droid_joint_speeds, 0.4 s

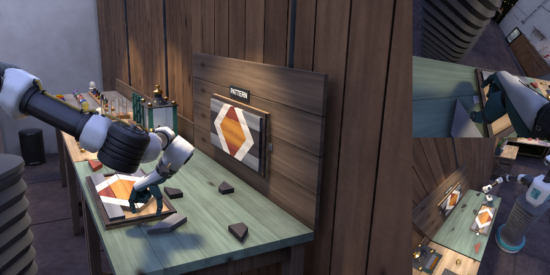R joints -13 66 97 104 -80 -93, 286 -420 60, 0 3 -100, -4 100 3, 42, tips 15 7 125, 15 86 126, 7 44 74, -9 41 66, -21 39 60. Torso joints 460. Base. Camera -818 -864 622, 94 21 -27, 22 -98 -1

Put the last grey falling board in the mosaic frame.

[-0.02, 0.02, 0.00, 0.02, 0.02, -0.01, 0.56, 0.000, 0.000, 0.000, 0.000, 0.000, 0.000, 0.000, 0.000, 0.000, 0.000, 0.000, 0.000, 0.000, 0.000, 0.000, 0.000, 0.229, 0.045, -0.463]
